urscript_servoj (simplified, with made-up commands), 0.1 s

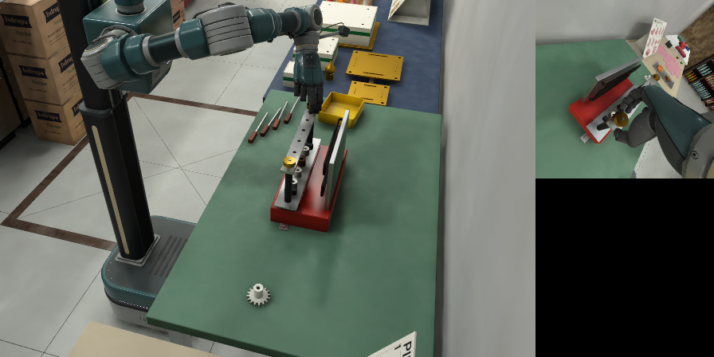R joints 113 4 -111 84 -87 104 -38, 542 26 196, 0 -1 -100, 35 -94 1, 38, tips 15 20 124, 24 73 125, 7 73 125, -10 40 65, -22 40 58. Torso joints 643. Base. Camera 733 -1131 918, -20 74 -65, 96 27 1
servoj([1.9723, 0.0658, -1.9453, 1.4625, -1.5146, 1.8224, -0.6655])
rq_move(153)
set_thumb([0.015, 0.020, 0.124])
set_index([0.024, 0.073, 0.125])
set_middle([0.007, 0.073, 0.125])
set_ring([-0.010, 0.040, 0.065])
set_little([-0.022, 0.040, 0.058])
set_torso([0.643])
set_base([0.000, 0.000, 0.0000])

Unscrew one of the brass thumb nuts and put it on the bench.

servoj([1.9160, -0.0258, -1.9616, 1.1859, -1.2905, 1.9789, -0.3336])
set_middle([0.006, 0.074, 0.125])
set_ring([-0.010, 0.040, 0.066])
set_base([0.000, 0.000, -0.0005])
